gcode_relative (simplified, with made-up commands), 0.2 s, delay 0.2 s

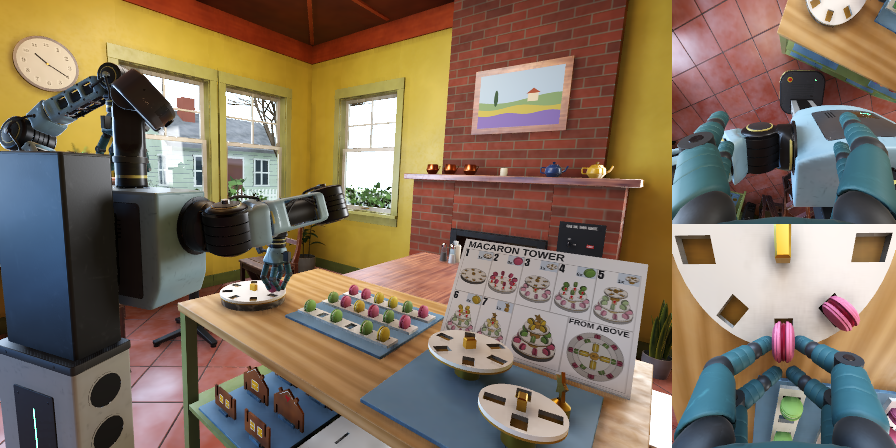R 487 -109 73, 0 0 -100, 98 -22 0, 18, tips 19 -17 131, 19 17 131, -19 10 129, -19 -10 129. L 179 182 453, 0 0 -100, 0 -100 0, 112, tips 19 66 131, 19 -66 131, -19 -66 131, -19 66 131. Base. Camera -514 -678 451, 93 34 -14, 35 -94 3

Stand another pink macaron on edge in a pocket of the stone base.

T1 G91 G1 X0.2 Y-0.1 Z-3.5 A0.0 B0.0 C0.0 S3.1
T1 M100 (index) 0.0 1.4 0.1
